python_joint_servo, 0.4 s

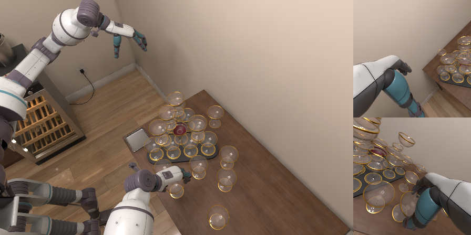R joints 103 57 -101 125 -141 62 -109, 632 -159 123, 1 -1 -100, 98 20 1, 78, tips 21 8 153, 30 107 155, 6 107 155. L joints 61 71 -13 118 69 -91 31, 620 445 405, 0 0 -100, -100 0 0, 119, tips 21 13 152, 30 -130 154, 6 -130 154. Torso joints 496. Camera 645 -530 1123, 8 58 -81, 95 -29 -11
right.servo_j([1.789, 0.993, -1.758, 2.183, -2.452, 1.087, -1.900])
right.gripper.move(0.078)
right.move_thumb(0.021, 0.008, 0.153)
right.move_index(0.030, 0.107, 0.155)
right.move_middle(0.006, 0.107, 0.155)
left.servo_j([1.073, 1.246, -0.226, 2.061, 1.212, -1.589, 0.534])
left.gripper.move(0.119)
left.move_thumb(0.021, 0.013, 0.152)
left.move_index(0.030, -0.130, 0.154)
left.move_middle(0.006, -0.130, 0.154)
torso.move(0.496)

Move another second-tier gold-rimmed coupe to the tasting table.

right.servo_j([1.769, 0.982, -1.765, 2.171, -2.485, 1.089, -1.891])
right.gripper.move(0.064)
right.move_thumb(0.022, 0.020, 0.153)
right.move_index(0.030, 0.098, 0.155)
right.move_middle(0.006, 0.102, 0.154)
